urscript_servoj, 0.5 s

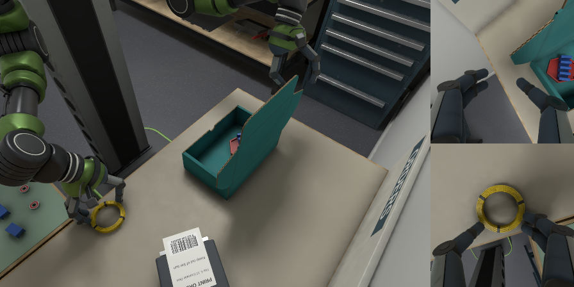R joints 27 -10 104 40 -96 78, 403 -305 837, 11 -4 -99, -25 -97 1, 63, tips 0 -39 145, 12 42 146, -12 40 146. L joints 8 10 105 35 -112 47, 592 221 995, 55 -4 -83, -54 -78 -32, 48, tips 0 33 145, 12 -32 147, -12 -32 146. Torso joints 709. Base. Camera 787 -359 1447, -39 48 -78, 76 65 2
servoj([0.4744, -0.1798, 1.8175, 0.6955, -1.6716, 1.3690]) # right
rq_move(128) # right
set_thumb([0.000, -0.039, 0.145]) # right
set_index([0.012, 0.042, 0.146]) # right
set_middle([-0.012, 0.040, 0.146]) # right
servoj([0.1478, 0.1814, 1.8409, 0.6130, -1.9468, 0.8185]) # left
rq_move(159) # left
set_thumb([0.000, 0.033, 0.145]) # left
set_index([0.012, -0.032, 0.147]) # left
set_middle([-0.012, -0.032, 0.146]) # left
set_torso([0.709])
set_base([0.000, 0.000, 0.0000])

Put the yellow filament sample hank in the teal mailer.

servoj([0.4466, -0.1650, 2.0099, 0.7219, -1.8046, 1.5339]) # right
rq_move(164) # right
set_thumb([0.000, -0.037, 0.145]) # right
set_index([0.012, 0.035, 0.147]) # right
set_middle([-0.012, 0.036, 0.146]) # right
servoj([0.1479, 0.1810, 1.8417, 0.6130, -1.9471, 0.8186]) # left
set_index([0.012, -0.033, 0.147]) # left
set_base([0.000, 0.000, 0.0002])
